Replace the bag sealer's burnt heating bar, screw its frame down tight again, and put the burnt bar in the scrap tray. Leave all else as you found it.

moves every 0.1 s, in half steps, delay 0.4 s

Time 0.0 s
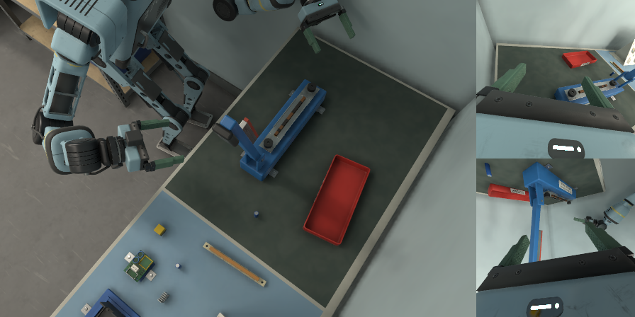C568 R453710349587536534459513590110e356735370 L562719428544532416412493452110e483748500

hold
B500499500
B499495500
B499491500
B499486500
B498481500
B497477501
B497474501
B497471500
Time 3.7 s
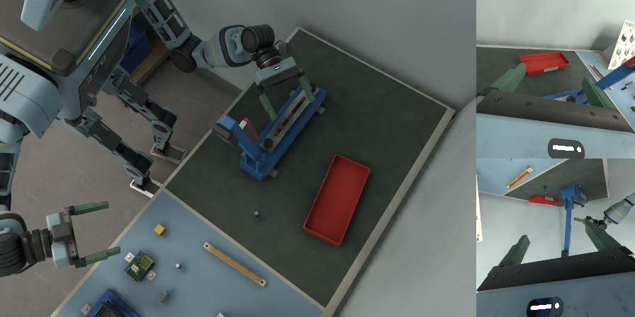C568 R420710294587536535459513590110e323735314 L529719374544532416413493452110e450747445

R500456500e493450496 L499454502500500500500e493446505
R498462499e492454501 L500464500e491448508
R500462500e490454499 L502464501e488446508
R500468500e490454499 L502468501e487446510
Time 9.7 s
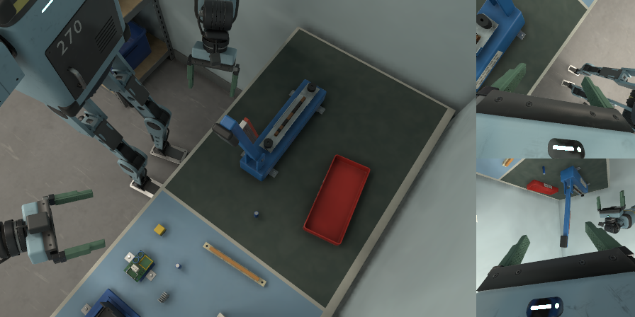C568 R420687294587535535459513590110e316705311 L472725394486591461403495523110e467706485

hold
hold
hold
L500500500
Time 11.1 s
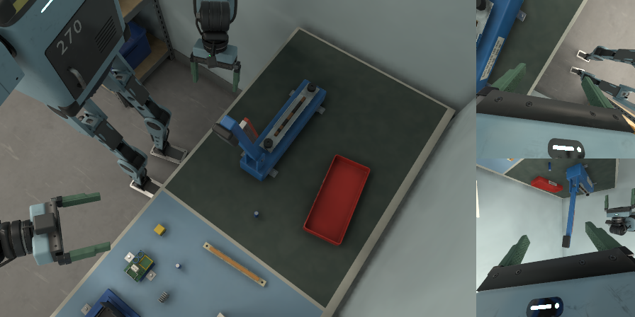C568 R425687292589534530462520590110e318706310 L474729401492596472404500528110e468705487

R561484483473510483500
R565480484469510482500
R570474488464510480500
R573464493461510478500e550504487
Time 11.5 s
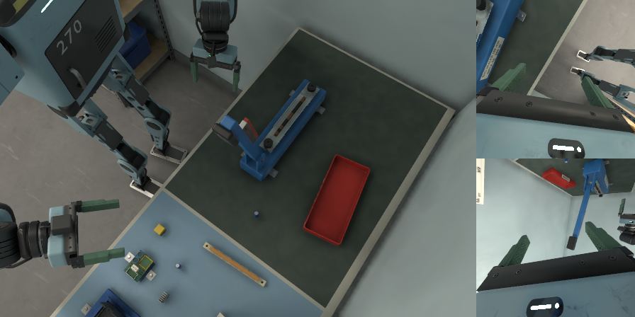C568 R435687289593530521469534589110e325707309 L474729401492596472404500528110e468705487

R574456499458510475500e551500486
R573448506455508473500e553496487
R572436516451508472500e557494488
R571428528446508471500e558490486
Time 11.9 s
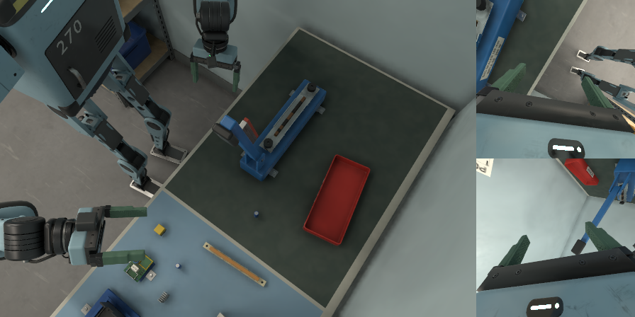C568 R449682285598520508482557580110e334709307 L474729401492596472404500528110e468705487

R567426538442506470500e560486485
R560420553437504466500e560482485
R554414569433502462500e558478486
R546404585429502457500e561474486
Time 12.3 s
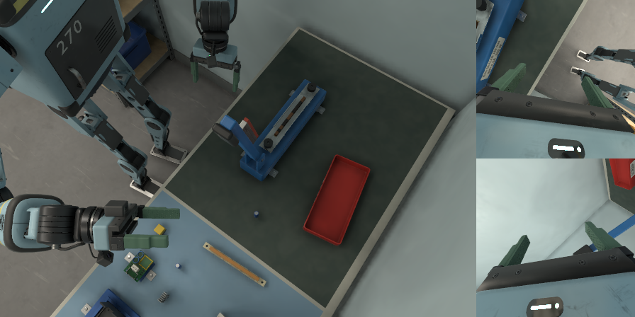C568 R466671287600501498500583556110e346708303 L474729401492596472404500529110e468704487

R533390601432500451500e566468487
R517386613436494446500
R500378625439488441500
R482386636442484438500e574458496
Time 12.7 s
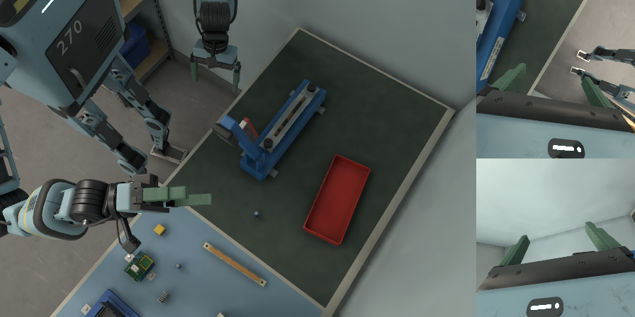C568 R481651300595470502530595506110e362703299 L474729401492596472404500528110e468705487

R468400648442480438500e572456501
R457422657439476441500e570448501
R446446661438474443500e565440500
R442478660434472448500e561436502
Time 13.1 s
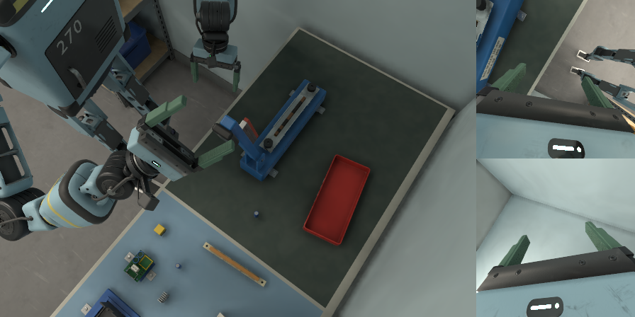C568 R483625326575440528567567468110e378695298 L474729401492596472404500528110e468705487

R441506651430470449500e559432505
R441528639428470452500e553426508
R447552620425472458500e548424509
R455570598424474463500e541424511
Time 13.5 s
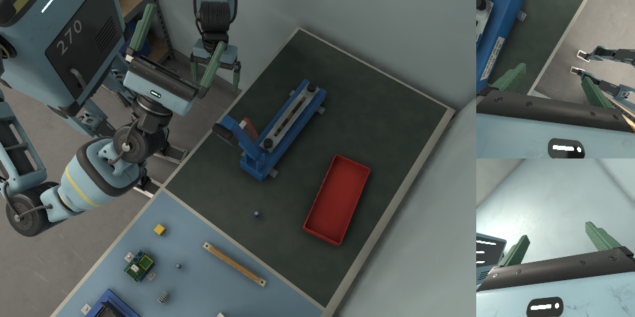C568 R475611356542435563590521462110e390686298 L474729401492596472404500529110e468705487

R464586574423474467500e537424512
R473590551423476470500e532420514
R484592526424480473500e526424516
R493588505424484476500e521426518
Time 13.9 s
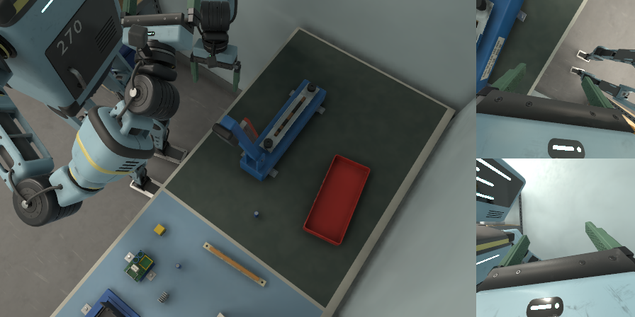C568 R462616387505470595595471486110e401671300 L474729401492596472404500529110e468705487

R500580484426488480500e516428518
R509572468430492483500
R512556455433494486500
R515544448435496487500
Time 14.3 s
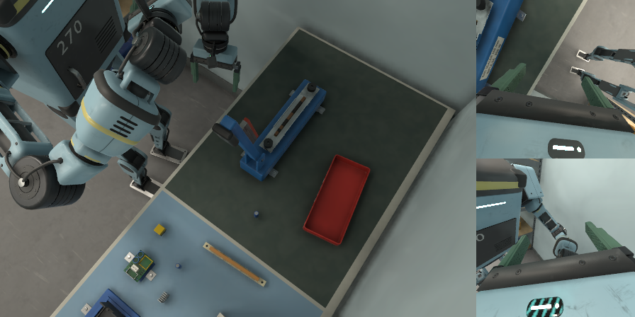C568 R456636399487527595584452525110e409655303 L474729401492596472404500528110e468705487

R516530443439498488500
R516518440447502489500
R515508442452504491500e500462516
R512502445457504492500
